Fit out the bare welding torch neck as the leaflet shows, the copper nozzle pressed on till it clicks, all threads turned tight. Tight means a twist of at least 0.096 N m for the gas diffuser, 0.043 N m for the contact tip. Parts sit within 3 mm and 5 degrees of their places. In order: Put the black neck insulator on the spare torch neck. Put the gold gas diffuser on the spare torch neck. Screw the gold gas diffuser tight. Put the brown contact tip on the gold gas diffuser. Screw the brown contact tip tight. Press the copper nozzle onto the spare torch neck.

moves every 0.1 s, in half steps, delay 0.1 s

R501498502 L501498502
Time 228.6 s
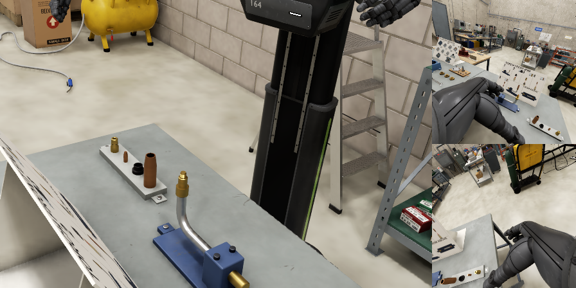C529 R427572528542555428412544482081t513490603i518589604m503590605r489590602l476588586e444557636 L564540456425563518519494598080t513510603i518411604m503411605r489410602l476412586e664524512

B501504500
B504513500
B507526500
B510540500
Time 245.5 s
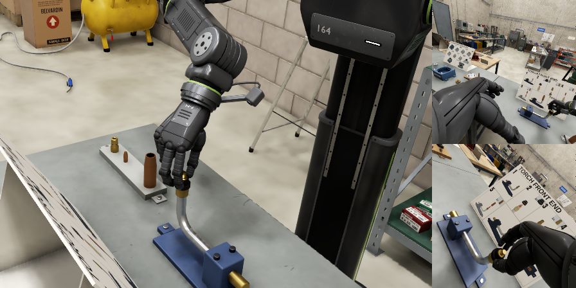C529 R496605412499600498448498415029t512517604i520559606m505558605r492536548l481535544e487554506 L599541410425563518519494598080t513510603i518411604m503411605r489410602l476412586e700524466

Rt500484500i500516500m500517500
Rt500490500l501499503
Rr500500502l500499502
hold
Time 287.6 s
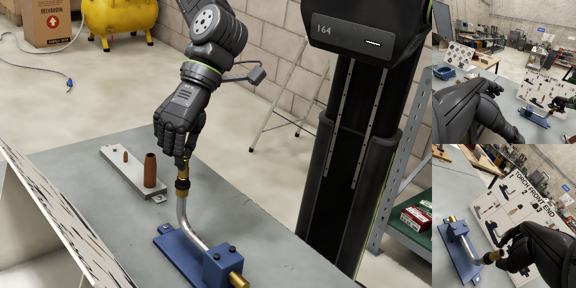C529 R496597412500600501448501414006t504525605i522551605m506537561r492534554l482534549e489536504 L599541410425563518519494598080t513510603i518411604m503411605r489410602l476412586e700524466

Rt504508499i497492498
Rt507509499i495491498
Rt508505500i496493499
Ri497494498
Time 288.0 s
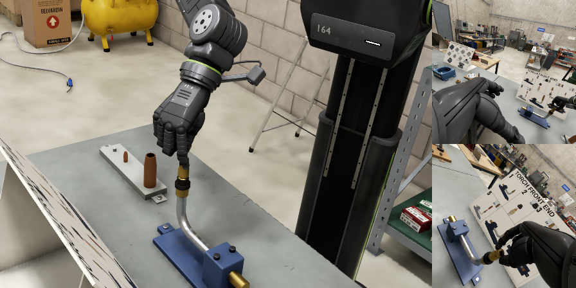C529 R495597412500600501448501414000t504531604i522546605m506537561r492534554l482534549e489536504 L600541410425563518519494598080t513510603i518411604m503411605r489410602l476412586e700524466

Rt508504499i497495497
Ri497495497
Rt508506498i496494497
Rt509506498
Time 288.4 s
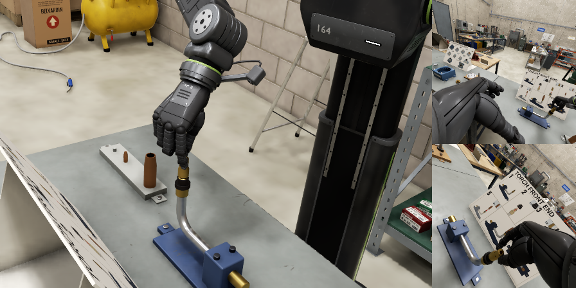C529 R496597412500600501448501414000t506530605i519547605m506537561r492534554l482534549e489536504 L599541410425563518519494598080t513510603i518411604m503411605r489410602l476412586e700524466

Rt509507498i496493498
hold
Rt508508497
Rt504499500i499501500
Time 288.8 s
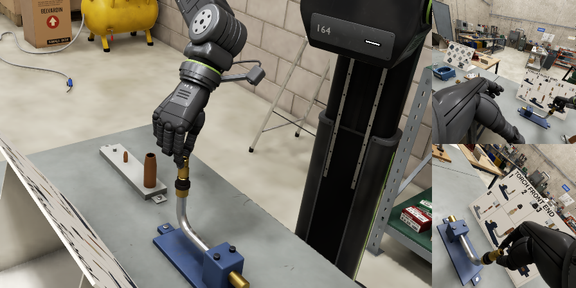C529 R495596412500600501448501414002t509528605i514548606m506537561r492534554l482534549e489536504 L599540410425563518519494598080t513510603i518411604m503411605r489410602l476412586e700524466

Rt503496500i499504500
Rt502495500i499505499
Rt500497500i502504499
Rt494500500i506501500
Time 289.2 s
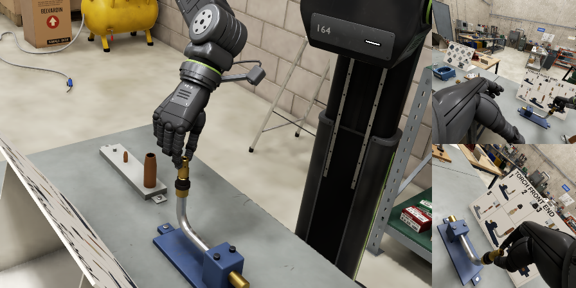C529 R496597412500600501448501414008t513523605i513552605m506537561r492534554l482534549e489536504 L600541410425563518519494598080t513510603i518411604m503411605r489410602l476412586e700524466

Rt490503500i510498500
Rt489505500i509495500
Rt495506500i505494500
Rt502508499i499492499
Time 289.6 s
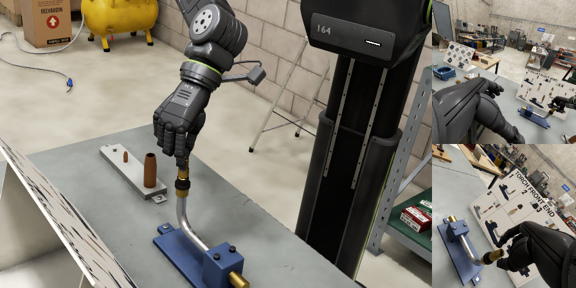C529 R496597412500600501448501414005t502526605i523550605m506537561r492534554l482534549e489536504 L599540410425563518519494598080t513510603i518411604m503411605r489410602l476412586e700524466

Rt507510499i495491498
Rt507509498i495491497
Rt507505500i496494498
hold
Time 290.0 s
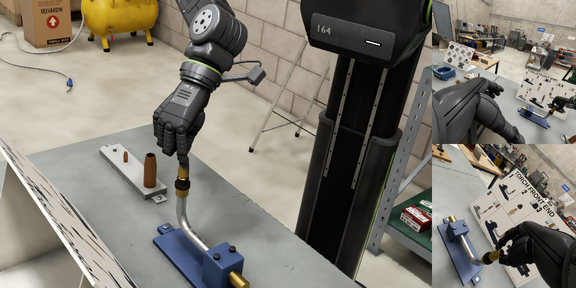C529 R495597412500600501448501414000t504532604i521546605m506537561r492534554l482534549e489536504 L599541410425563518519494598080t513510603i518411604m503411605r489410602l476412586e700524466

Rt508504499i497494497
Rt509505498i497494497
Ri496494497
Rt509506498
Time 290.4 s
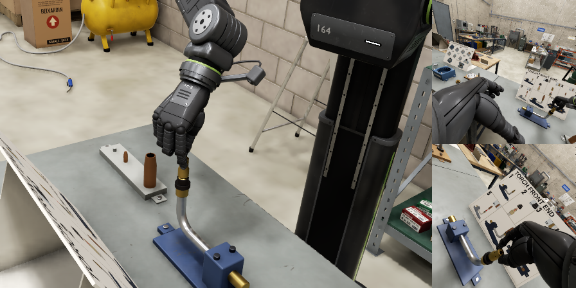C529 R495597412500600501448501414000t505531604i519547605m506537561r492534554l482534549e489536504 L599541410425563518519494598080t513510603i518411604m503411605r489410602l476412586e700524466

Rt509507498i497493497
hold
hold
Rt505497500i499503500
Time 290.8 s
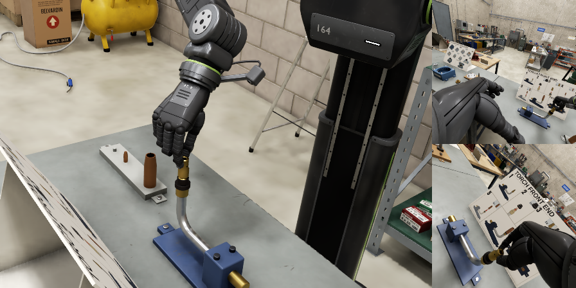C529 R495597412500600501448501414002t509528605i514548605m506537561r492534554l482534549e489536504 L599540410425563518519494598080t513510603i518411604m503411605r489410602l476412586e700524466

Rt504494500i499506500
R501500502t503495500i500505500
Rt497498500i504503500
Rt491502500i509499500
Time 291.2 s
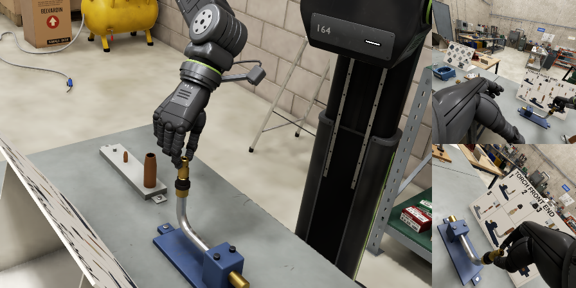C529 R496597412500600501448501414009t513524605i513553605m506537561r492534554l482534549e489536504 L600540410425563518519494598080t513510603i518411604m503411605r489410602l476412586e700524466

Rt489505500i510495500
Rt492506500i507494500
Rt499507499i501493499
Rt505509499i496492498
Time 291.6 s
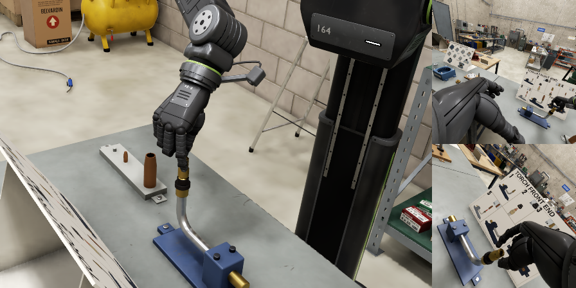C529 R495597412500600501448501414004t502527605i524549605m506537561r492534554l482534549e489536504 L599541410425563518519494598080t513510603i518411604m503411605r489410602l476412586e700524466

Rt508509499i495491498
Rt508505500i496494499
Ri497494498
Ri497495497
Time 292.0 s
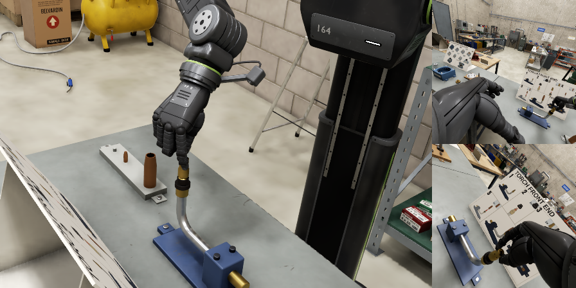C529 R495597412500600501448501414000t504532605i521546605m506537561r492534554l482534549e489536504 L599541410425563518519494598080t513510603i518411604m503411605r489410602l476412586e700524466

Rt508504499i496494497
Rt508505498i496494497
Rt509505497i496494497
hold
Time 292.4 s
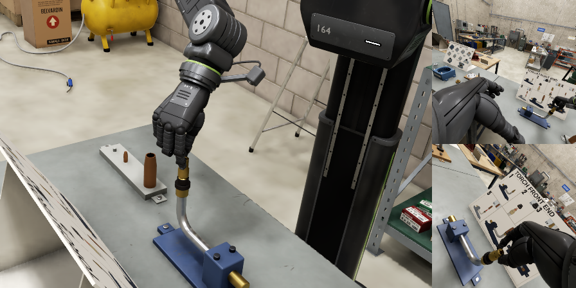C529 R495597412500600501448501414000t506530605i518547605m506537561r492534554l482534549e489536504 L599541410425563518519494598080t513510603i518411604m503411605r489410602l476412586e700524466

Rt509507498
hold
Rt505498500i499502500
Rt504495500i498505500
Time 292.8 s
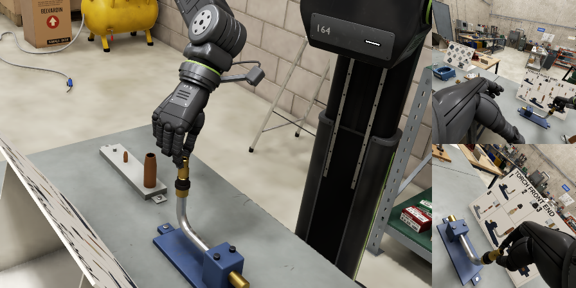C529 R495597412500600501448501414002t510528604i514548605m506537561r492534554l482534549e489536504 L599540410425563518519494598080t513510603i518411604m503411605r489410602l476412586e700524466

Rt503495500i498505500
Rt499497500i502503500
Rt492500500i507500500
Rt489504500i510497500
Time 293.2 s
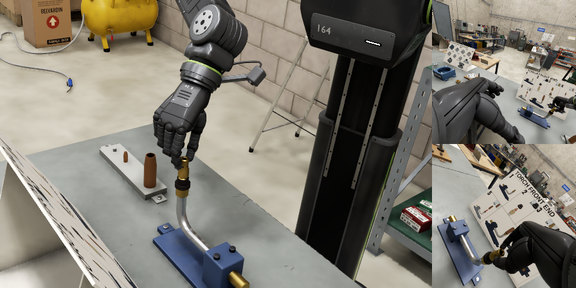C529 R496597412500600501448501414010t512523604i514553605m506537561r492534554l482534549e489536504 L600541410425563518519494598080t513510603i518411604m503411605r489410602l476412586e700524466

Rt490506500i509495500
Rt496507500i504494500
Rt503508500i498492499
Rt508509499i495490498
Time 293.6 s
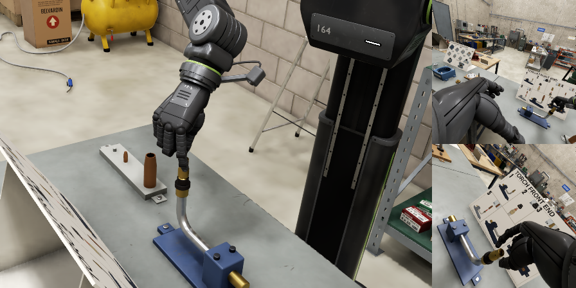C529 R495597412500600501448501414001t502529605i524548605m506537561r492534554l482534549e489536504 L599541410425563518519494598080t513510603i518411604m503411605r489410602l476412586e700524466

Rt508506500i495493498
hold
Rt507504499
Rt508505498i497495497
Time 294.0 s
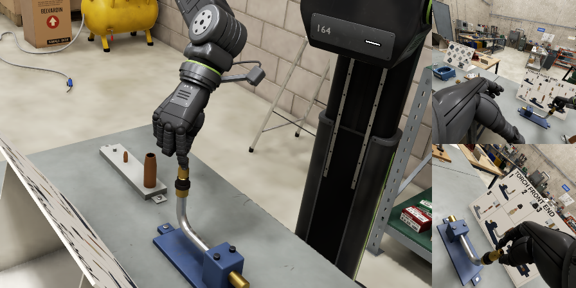C529 R495597412500600501448501414000t504531605i520546605m506537561r492534554l482534549e489536504 L599541410425563518519494598080t513510603i518411604m503411605r489410602l476412586e700524466

Rt509505498i497494497
Ri496494497
Rt509506498i496493497
hold
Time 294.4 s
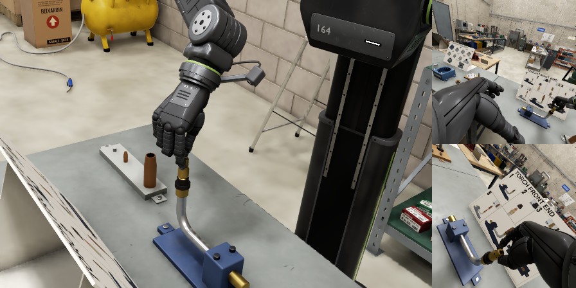C529 R495597412500600501448501414000t507529604i517548605m506537561r492534554l482534549e489536504 L599541410425563518519494598080t513510603i518411604m503411605r489410602l476412586e700524466

Rt508508497
Rt505499500i499501500
Rt504497500i499504500
Rt504495500i499505500
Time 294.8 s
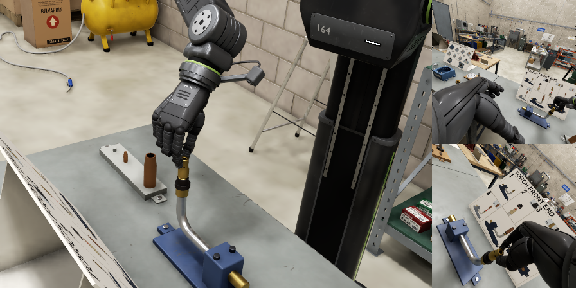C529 R495597412500600501448501414003t510527604i514548605m506537561r492534554l482534549e489536504 L599540410425563518519494598080t513510603i518411604m503411605r489410602l476412586e700524466

Rt501496500i501504500
Rt495499500i505502500
Rt490502500i509498500
Rt489505500i510495500
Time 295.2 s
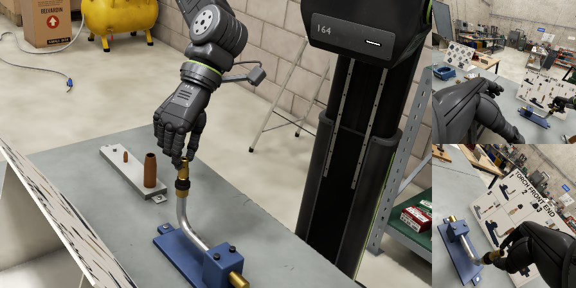C529 R496597412500600501448501414010t512523605i515553605m506537561r492534554l482534549e489536504 L600541410425563518519494598080t513510603i518411604m503411605r489410602l476412586e700524466

Rt493506500i506494500
Rt500508500i500493499
Rt506509499i496491498
Rt508509499i495491498
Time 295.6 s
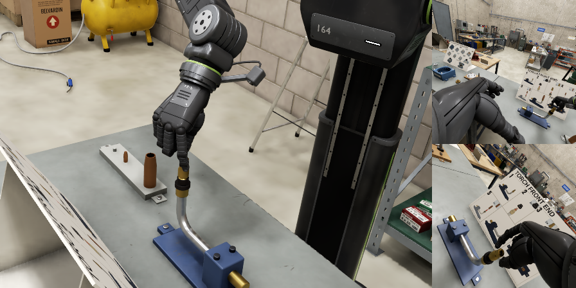C529 R495597412500600501448501414001t502529605i524547605m506537561r492534554l482534549e489536504 L599541410425563518519494598080t513510603i518411604m503411605r489410602l476412586e700524466

Rt507505499i496494498
Rt507504500
Rt508504499i497495497
Ri496494497
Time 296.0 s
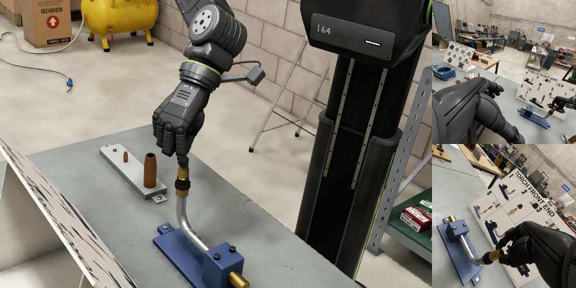C529 R495597412500600501448501414000t504532604i520546605m506537561r492534554l482534549e489536504 L599541410425563518519494598080t513510603i518411604m503411605r489410602l476412586e700524466

Rt509505498i496494497
hold
Rt509506498i498493497
hold
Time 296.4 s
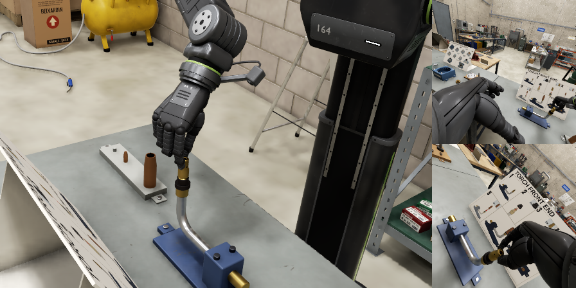C529 R495597412500600501448501414000t507529604i516548605m506537561r492534554l482534549e489536504 L599541410425563518519494598080t513510603i518411604m503411605r489410602l476412586e700524466

Rt508508498
Rt505497500i498502500
Rt504495500i498505500
Rt503495500i499505500
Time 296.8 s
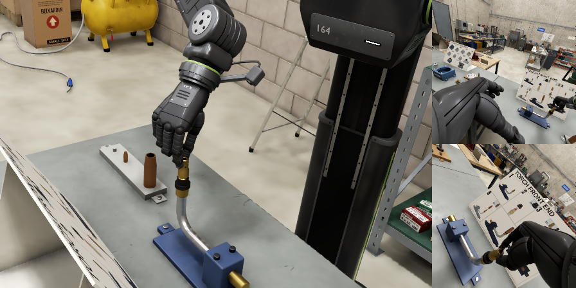C529 R495597412500600501448501414003t510528605i514549605m506537561r492534554l482534549e489536504 L599540410425563518519494598080t513510603i518411604m503411605r489410602l476412586e700524466

Rt498497500i503503500
Rt492501500i508500500
Rt489504500i510496500
Rt492506500i508494500
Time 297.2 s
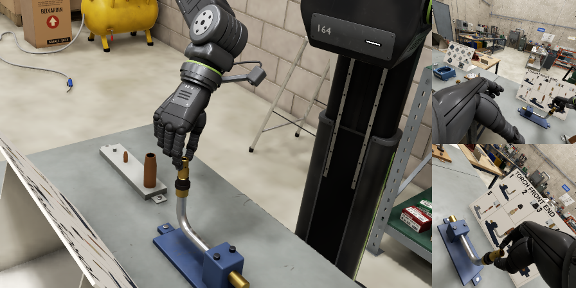C529 R496597412500600501448501414009t510523605i517553605m506537561r492534554l482534549e489536504 L600541410425563518519494598080t513510603i518411604m503411605r489410602l476412586e700524466

Rt497507500i502494500
Rt504508499i497492498
Rt507509499i495491497
Rt508505499i496493498
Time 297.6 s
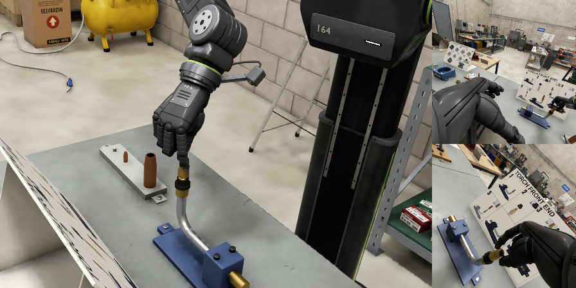C529 R495597412500600501448501414000t503531605i523546605m506537561r492534554l482534549e489536504 L599541410425563518519494598080t513510603i518411604m503411605r489410602l476412586e700524466

hold
Rt508504499i497495498
Ri496495497
Rt508505499
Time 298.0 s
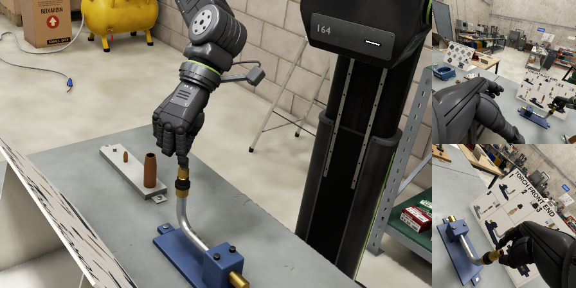C529 R495597412500600501448501414000t505531604i521546605m506537561r492534554l482534549e489536504 L599541410425563518519494598080t513510603i518411604m503411605r489410602l476412586e700524466

Rt508506498i496494497
Rt509506498
Rt509507498i498493498
hold
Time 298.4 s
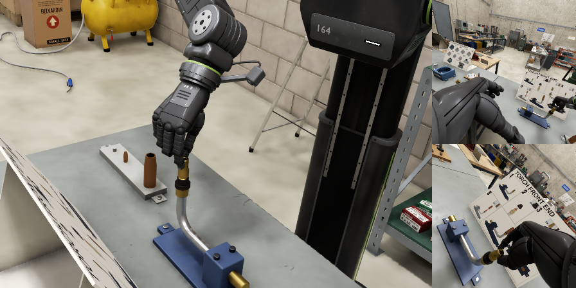C529 R495597412500600501448501414001t508529604i515548605m506537561r492534554l482534549e489536504 L599540410425563518519494598080t513510603i518411604m503411605r489410602l476412586e700524466

Rt505499500i498501500
Rt504496500i498504500
Rt504495500i499505500
Rt500497500i502504500
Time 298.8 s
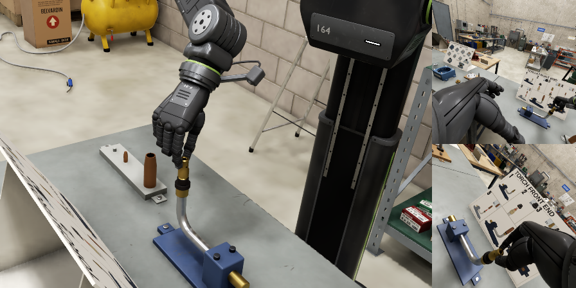C529 R495597412500600501448501414005t511526605i513550605m506537561r492534554l482534549e489536504 L599540410425563518519494598080t513510603i518411604m503411605r489410602l476412586e700524466

Rt493499500i506501500
Rt489503500i509497500
Rt489505500i509495500
Rt495507499i505494499
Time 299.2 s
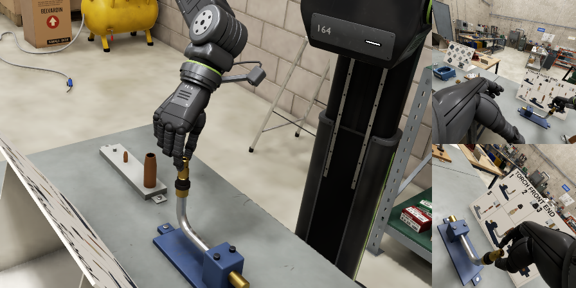C529 R496597412500600501448501414009t507524605i519552606m506537561r492534554l482534549e489536504 L600541410425563518519494598080t513510603i518411604m503411605r489410602l476412586e700524466

Rt502508499i500493498
Rt507509499i496491498
Rt508508499i495491498
Rt508504500i496494499
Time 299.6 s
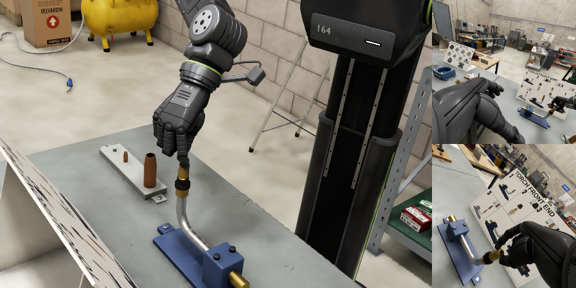C529 R495597412500600501448501414000t504532604i522545605m506537561r492534554l482534549e489536504 L599541410425563518519494598080t513510603i518411604m503411605r489410602l476412586e700524466

Ri496495498
Rt507504499
Rt508505499i496494497
Rt509505498
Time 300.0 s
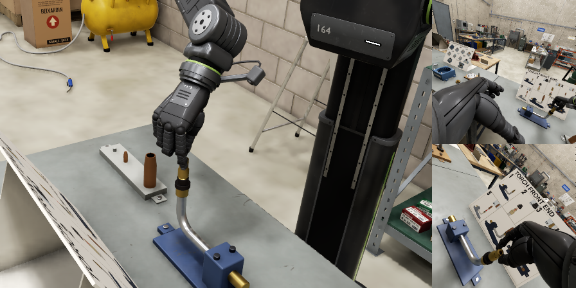C529 R495597412500600500448500414000t505531605i520546606m506537561r492534554l482534549e489536504 L599541410425563518519494598080t513510603i518411604m503411605r489410602l476412586e700524466

Rt509506498i496494497
Rt509507498i497493497
hold
hold
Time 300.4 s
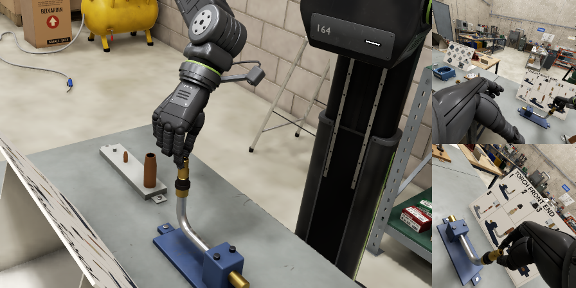C529 R495597412500600501448501414002t509528605i514548605m506537561r492534554l482534549e489536504 L599540410425563518519494598080t513510603i518411604m503411605r489410602l476412586e700524466

Rt504497500i499503500
Rt504494500i499506500
Rt502495500i500505500
Rt496498500i504503500
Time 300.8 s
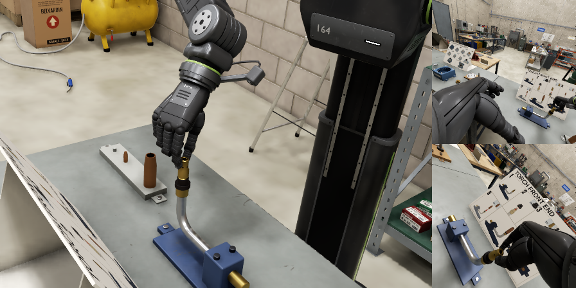C529 R495597412500600501448501414006t512525605i513551605m506537561r492534554l482534549e489536504 L599540410425563518519494598080t513510603i518411604m503411605r489410602l476412586e700524466

Rt491502500i509499500
R499500504t489505500i510496500
Rt493506500i507494500
Rt499507499i501493499
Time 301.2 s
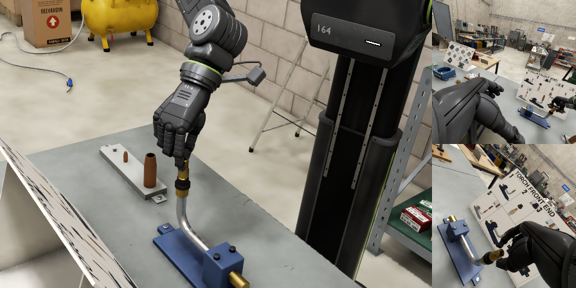C529 R496597412500600501448501414007t505525605i521552605m506537561r492534554l482534549e489536504 L600541410425563518519494598080t513510603i518411604m503411605r489410602l476412586e700524466

Rt505509499i496491498
Rt508509499i495491498
Rt508505499i496494498
hold
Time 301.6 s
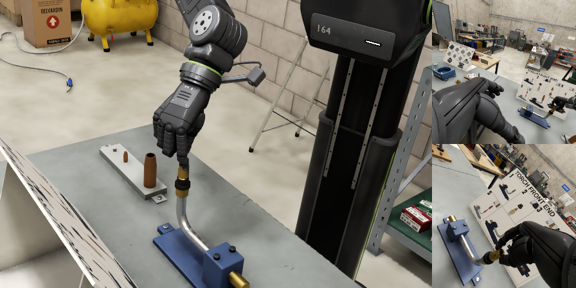C529 R495597412500600501448501414000t504532605i521546605m506537561r492534554l482534549e489536504 L599541410425563518519494598080t513510603i518411604m503411605r489410602l476412586e700524466

Rt508504499
Ri497494497
Rt508505498i496494497
Rt509506498i496494497
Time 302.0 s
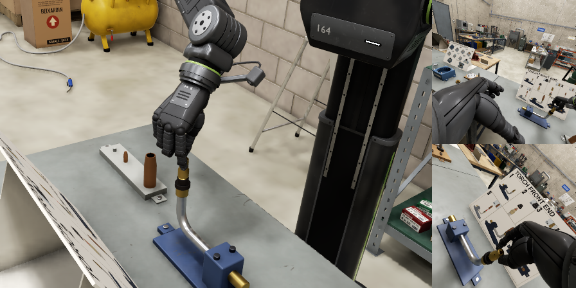C529 R495597412500600501448501414000t505530604i520546605m506537561r492534554l482534549e489536504 L599541410425563518519494598080t513510603i518411604m503411605r489410602l476412586e700524466

Rt509506498i497493497
Rt509507498
hold
Rt505498500i499502500
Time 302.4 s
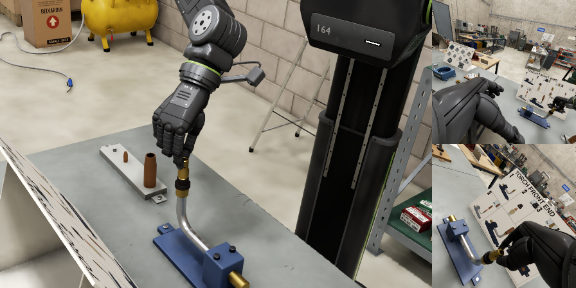C529 R495597412500600501448501414002t509528604i515548605m506537561r492534554l482534549e489536504 L599540410425563518519494598080t513510603i518411604m503411605r489410602l476412586e700524466

Rt504495500i498505500
Rt503495500
Rt498497500i502503500
Rt492500500i507500500
